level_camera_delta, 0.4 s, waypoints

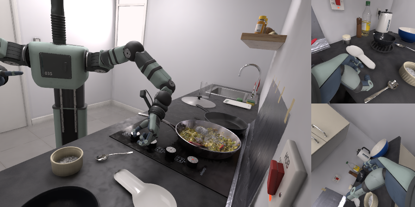R -445 141 500, 96 -17 -23, -20 19 -96, 81, tips 13 -10 103, 18 89 104, 3 90 105, -11 90 102. L -33 308 500, -71 65 -28, -47 -14 87, 14, tips 14 -21 91, 14 -58 91, 5 -37 63, -9 -34 55. Camera 387, 4 32 95, 99 -12 0

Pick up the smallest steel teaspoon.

R500500500500500500500 L451563525515500472499t500500500i500500500m500500500r500500501
